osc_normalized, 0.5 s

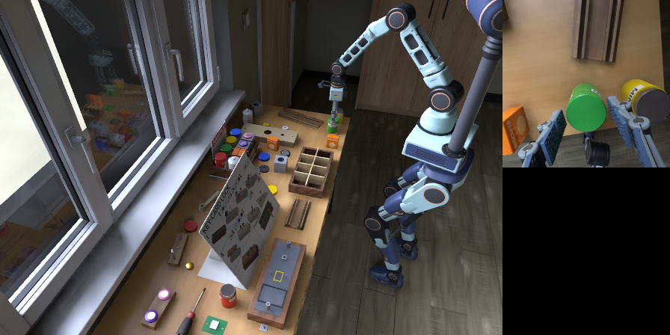R 506 -24 90, 0 -1 -100, 39 -92 1, 63. Base. Camera -166 1540 1214, 46 -59 -66, -80 -59 -3

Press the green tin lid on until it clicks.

[0.001, -0.001, 0.066, 0.005, 0.006, 0.001, 0.09, 0.000, 0.000, 0.000]
